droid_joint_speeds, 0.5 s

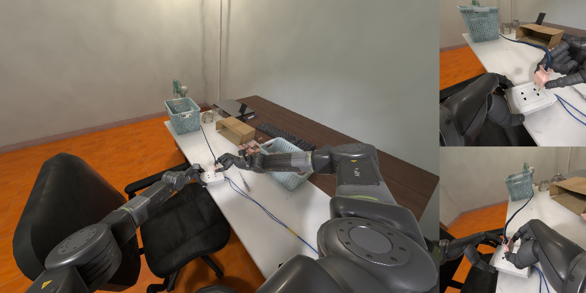R joints 63 71 -95 92 -129 -6 -91, 524 -320 93, 27 75 -60, 95 -31 5, 12, tips 15 29 124, 15 67 125, 6 45 63, -10 43 56, -22 42 51. L joints 65 -14 -92 36 -103 22 -138, 543 -253 31, -19 -57 -80, -95 32 0, 65, tips 16 -8 124, 21 -88 125, 4 -88 125, -13 -85 122, -27 -84 109. Torso joints 293. Camera 86 -50 645, 65 -43 -63, -53 -85 2

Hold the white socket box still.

[-0.45, -0.14, 0.61, 0.04, -0.07, 0.33, -0.20, 1.00, 0.000, 0.000, 0.000, 0.000, 0.000, 0.000, 0.000, 0.000, 0.000, 0.000, 0.000, 0.000, 0.000, 0.000, 0.000, 0.00, 0.00, 0.00, 0.00, 0.00, 0.00, 0.00, 0.49, 0.000, 0.002, 0.001, 0.000, -0.004, 0.002, 0.000, -0.002, 0.002, 0.001, -0.002, 0.000, 0.000, 0.000, 0.000, 0.000]
